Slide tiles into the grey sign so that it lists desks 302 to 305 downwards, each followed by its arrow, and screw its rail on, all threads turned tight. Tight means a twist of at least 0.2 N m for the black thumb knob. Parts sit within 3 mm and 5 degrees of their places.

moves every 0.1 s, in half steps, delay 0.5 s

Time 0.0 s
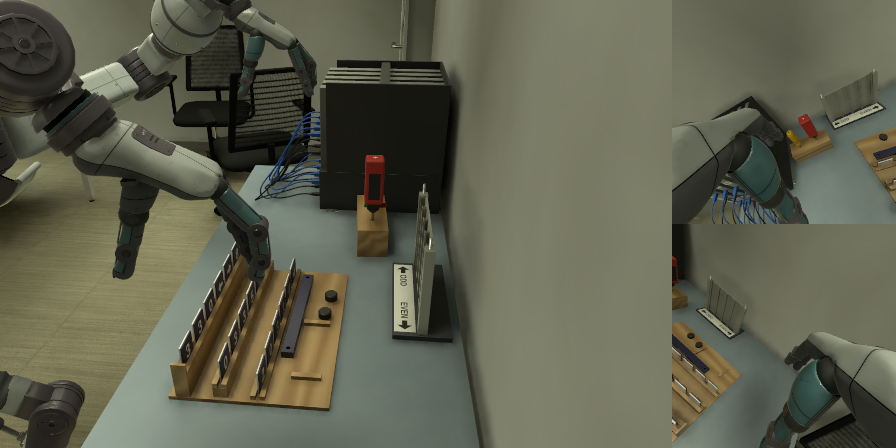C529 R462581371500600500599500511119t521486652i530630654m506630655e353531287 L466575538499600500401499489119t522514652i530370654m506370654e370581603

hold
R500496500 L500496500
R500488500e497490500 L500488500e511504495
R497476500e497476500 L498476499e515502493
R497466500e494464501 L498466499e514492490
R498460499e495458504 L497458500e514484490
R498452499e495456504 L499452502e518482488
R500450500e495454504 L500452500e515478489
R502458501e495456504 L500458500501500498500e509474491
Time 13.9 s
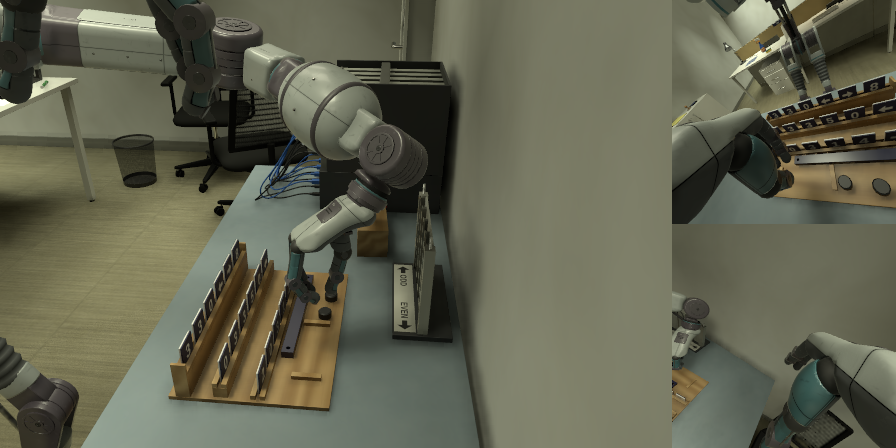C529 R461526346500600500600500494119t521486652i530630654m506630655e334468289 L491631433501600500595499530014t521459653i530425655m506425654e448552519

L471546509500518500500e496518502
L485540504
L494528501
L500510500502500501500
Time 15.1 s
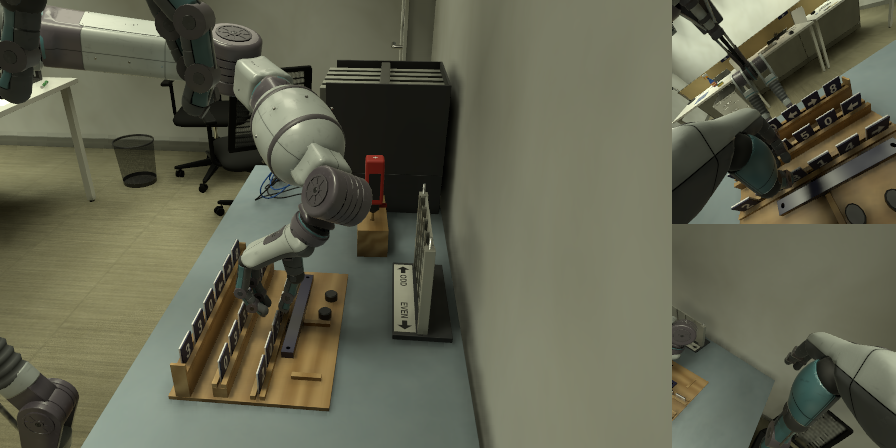C529 R461526346500600500600500493119t521486652i530630654m506630655e334468289 L473645439500600501600500492014t521459653i530425655m506425654e447556522

L500522500t500498500i500502500m500501500e499506494
L500514500t500495500i500505500m500504500e500500497
Lt500495500i500505500
Lt500495500i500506500m500504500
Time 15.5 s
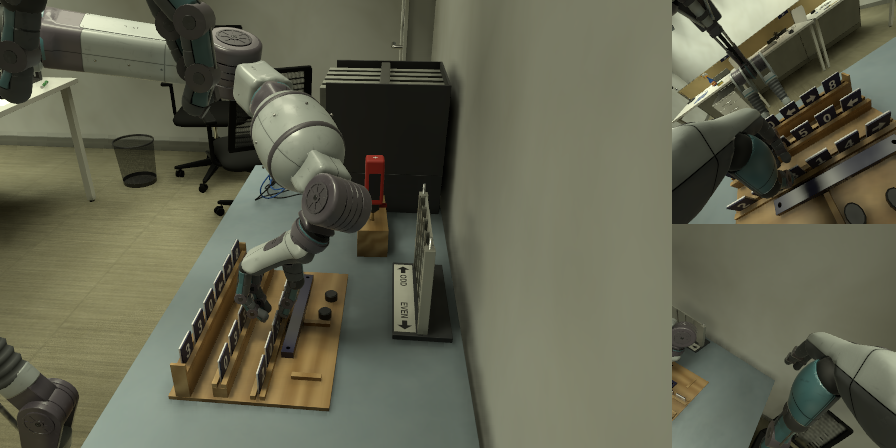C529 R461526346500600500600500493119t521486652i530630654m506630655e334468289 L473650439500600501600500492014t521459653i530425655m506425654e447559521

Lt500495500i500506500m500504500
L500500500i500506500m500504500
Lt500500499i500501499m500505500
L500500500t500495498i500504498m500500499
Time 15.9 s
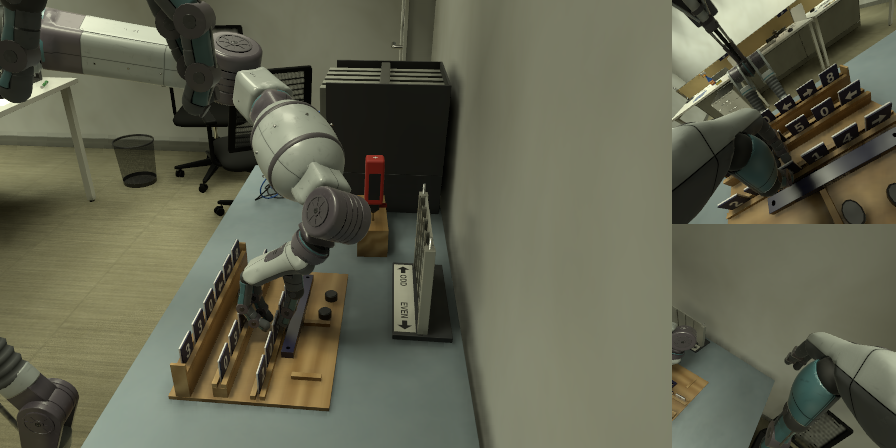C529 R461526346500600500600500493119t521486652i530630654m506630655e334468289 L473653439500600501600500492007t521455653i530429655m506428654e447561520

L500492500t501489496i500507497m500501499
L500480500t502483495i500510496m500502498
L501458498i499511496
L500438500m500504498e504466512
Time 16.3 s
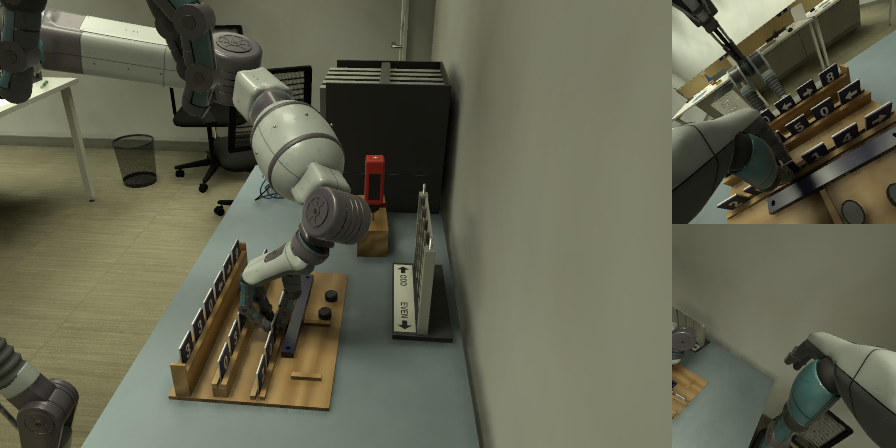C529 R461526346500600500600500493119t521486652i530630654m506630655e334468289 L473653439500600501600500492002t521454654i530432656m506431655e447560520

L500416500e504452515
L500402500e503448517
L500392500e501446516
L500392500499498502500e500446514
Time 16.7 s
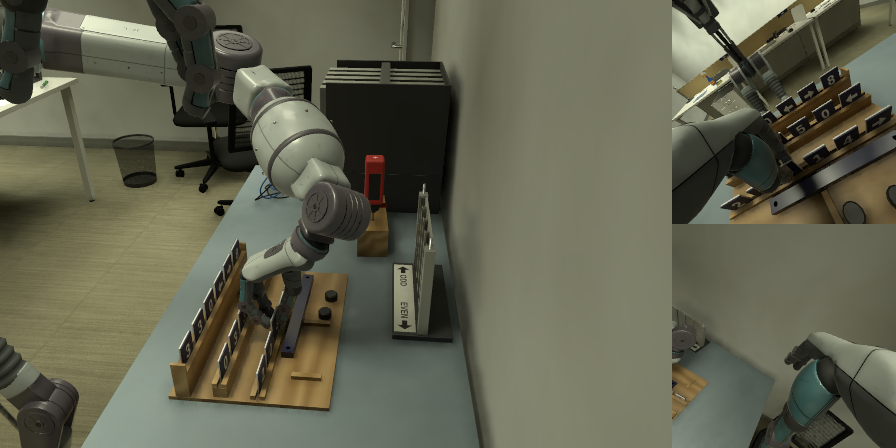C529 R461526346500600500600500493119t521486652i530630654m506630655e334468289 L473650439500600501600500492000t521452653i530433655m506430654e447560520

L503392502499494502500e498446516
L508394506499490502500e497450518
L516408511499480502500e494458523
L526424516500468500500e490466528
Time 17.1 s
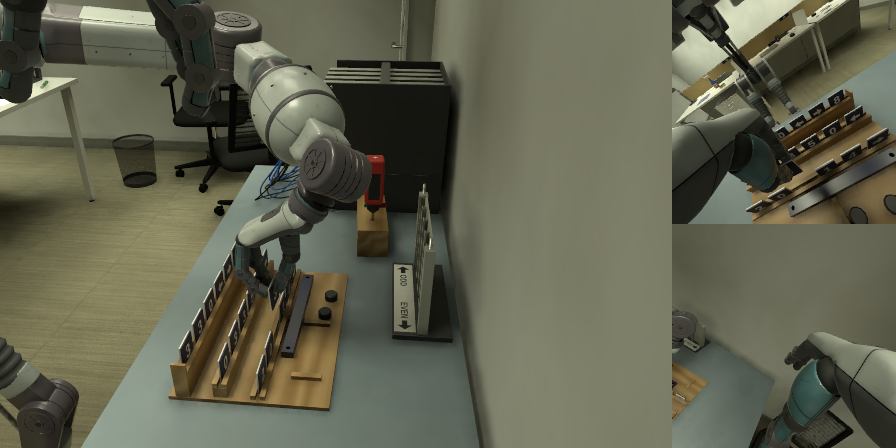C529 R461526346500600500600500493119t521486652i530630654m506630655e334468289 L473628439501600500600499492000t521452653i529432655m506431654e447548525

L529452521500462500500e490482532
L531476522499462502500e489494534
L531494522499462502500e489502534
L531496522498462499500e486500534
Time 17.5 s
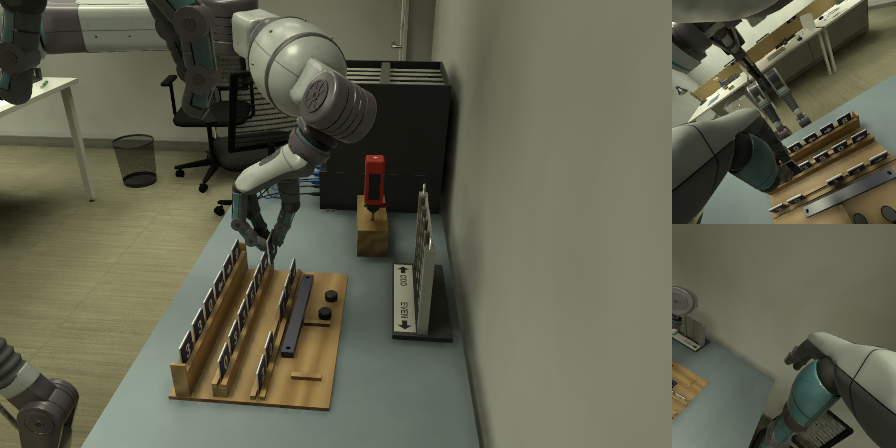C529 R461526346500600500600500493119t521486652i530630654m506630655e334468289 L475606440501600499600499500000t521452653i529432655m506431654e446537529

L529502521497462500500e486504534
L529498521497462500500e486500534
L527504521498462499500e486504534
L531498522498462499500e483500535
